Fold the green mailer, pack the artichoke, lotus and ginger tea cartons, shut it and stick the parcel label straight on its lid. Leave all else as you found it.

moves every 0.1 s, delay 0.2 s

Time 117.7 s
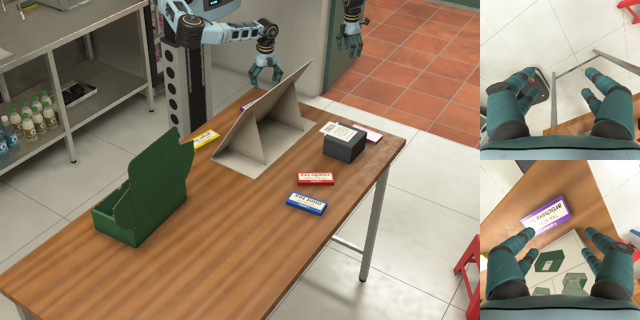C537 R519768730500600500596500529071t519456631i519544631m481544631r481456631e450699698 L612768793502600494539493408072t519544631i519456631m481457631r481544631e578691862

B512544432
B513546428
B515548424
B516551421
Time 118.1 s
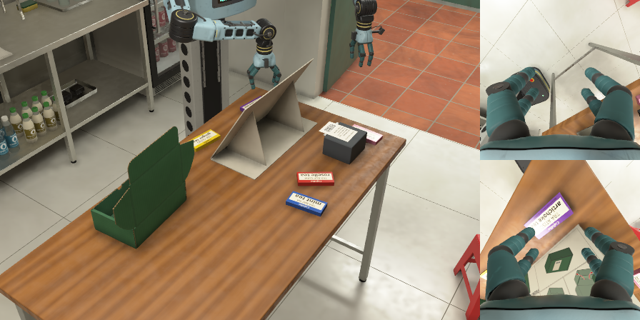C537 R517768729500600500600500509071t519456631i519544631m481544631r481456631e444699711 L621768771501600493519493402072t519544631i519456631m481457631r481544631e601691846

B516552419
B516553417
B516553417
B516553417
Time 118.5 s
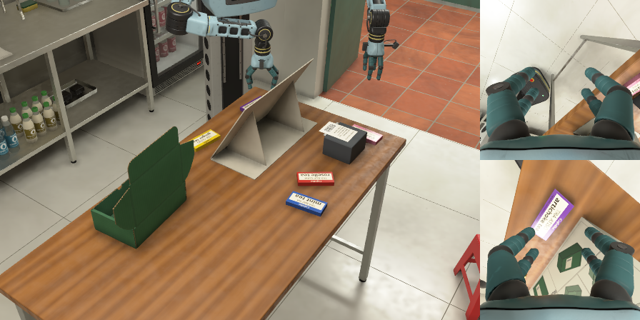C537 R515768727500600500599500484071t519456631i519544631m481544631r481456631e439699727 L626768743499600493495493400072t519544631i519456631m481457631r481544631e624691820

B516552419
B515550421
B514548425
B513546428
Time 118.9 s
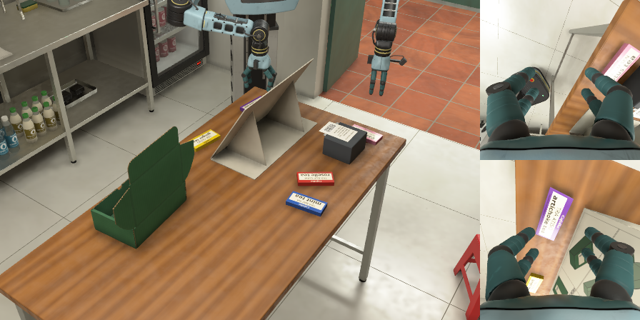C537 R512768726500600500592500461071t519456631i519544631m481544631r481456631e439699745 L624768714497600494471493405072t519544631i519456631m481457631r481544631e641691789

B513543433
B512539438
B510536445
B508532451
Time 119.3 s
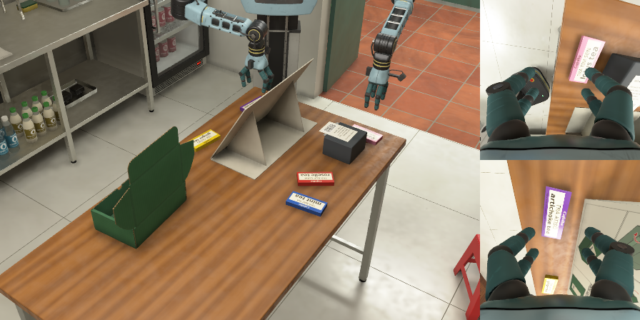C537 R510768725500600500582500443071t519456631i519544631m481544631r481456631e442699759 L617768691496600494452493413072t519544631i519456631m481457631r481544631e649691761

B507527459
B506521466
B504516474
B502511483
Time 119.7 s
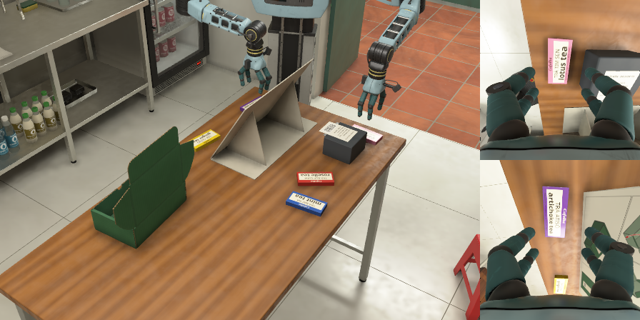C537 R508768725500600500574500433071t519456631i519544631m481544631r481456631e445699767 L610768677496600495441493419072t519544631i519456631m481457631r481544631e651691743

B501506492
hold
hold
hold
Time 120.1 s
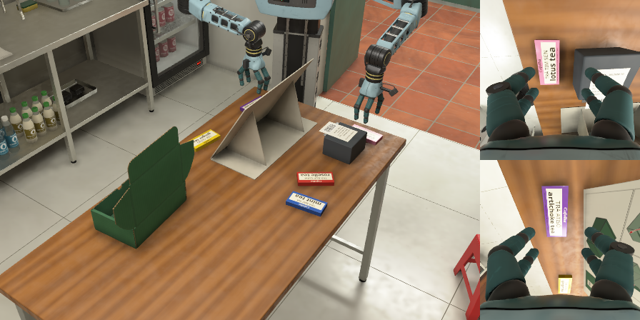C537 R508768725500600500572500430071t519456631i519544631m481544631r481456631e446699770 L608768674495600495439493421072t519544631i519456631m481457631r481544631e651691739

hold
R500503503 L500503502
R502519512 L503519511503500498500
R504537520 L505537518505500496500
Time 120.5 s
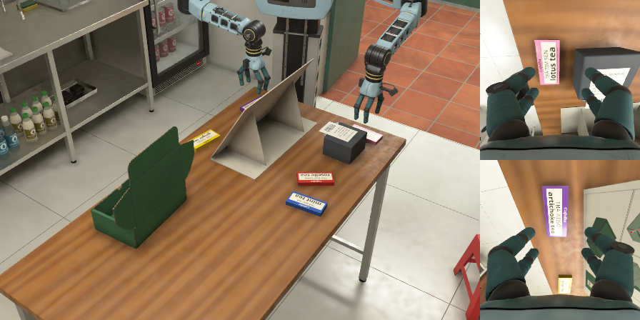C537 R508768725500600500572500430071t519456631i519544631m481544631r481456631e446699769 L608768674495600495439493421072t519544631i519456631m481457631r481544631e651691739

R504549518 L504549517505500496500
R502551511 L501552510
R500545505 L500546504
R500537502 L500537502
